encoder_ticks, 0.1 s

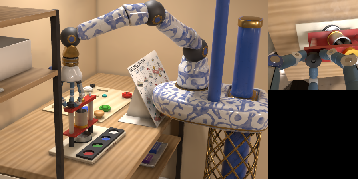R joints -68 53 -34 65 29 68 164, 436 458 200, 1 2 -100, -62 -78 -2, 29, tips 0 -23 146, 20 10 147, -19 12 146. Torso joints 593. Base. Camera -262 1713 725, 32 -90 -31, -94 -34 3
1274,2647,1661,2792,2374,2827,3910,29,0,-23,146,20,10,147,-19,12,146,593,0,0,2048

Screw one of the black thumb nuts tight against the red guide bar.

1275,2649,1662,2790,2376,2828,3915,32,0,-24,146,22,12,147,-21,12,146,593,0,0,2048
